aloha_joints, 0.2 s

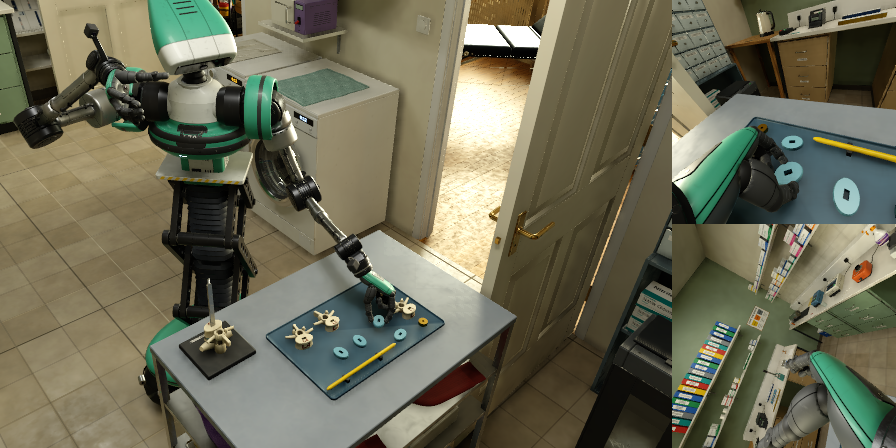R joints 92 32 -50 106 -128 57 -38, 512 46 700, 27 96 10, 94 -24 -24, 96, tips 15 -12 123, 21 106 124, 4 106 125, -13 107 122, -28 104 102. L joints 6 21 26 85 -8 -62 75, 451 593 38, 40 -1 -92, -3 -100 0, 15, tips 16 -25 125, 15 -67 125, 7 -44 68, -9 -40 60, -21 -40 54. Torso joints 342. Base. Camera 1694 485 1190, -83 -2 -56, -5 100 5
[0.101, 0.365, 0.453, 1.476, -0.146, -1.080, 1.309, 0.16, 0.016, -0.025, 0.125, 0.015, -0.067, 0.125, 0.007, -0.044, 0.068, -0.009, -0.040, 0.060, -0.021, -0.040, 0.054, 1.608, 0.557, -0.866, 1.857, -2.233, 0.988, -0.655, 1.00, 0.015, -0.012, 0.123, 0.021, 0.106, 0.124, 0.004, 0.106, 0.125, -0.013, 0.107, 0.122, -0.028, 0.104, 0.102, 0.342, 0.000, 0.000, 0.000]

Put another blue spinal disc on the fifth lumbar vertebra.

[0.082, 0.372, 0.431, 1.618, -0.107, -1.191, 1.274, 0.01, 0.016, -0.034, 0.122, 0.017, -0.058, 0.123, 0.007, -0.044, 0.066, -0.009, -0.041, 0.058, -0.021, -0.040, 0.053, 1.606, 0.558, -0.867, 1.857, -2.233, 0.987, -0.655, 1.00, 0.015, -0.012, 0.123, 0.021, 0.106, 0.124, 0.004, 0.106, 0.125, -0.013, 0.107, 0.122, -0.028, 0.104, 0.102, 0.343, 0.000, 0.000, 0.000]
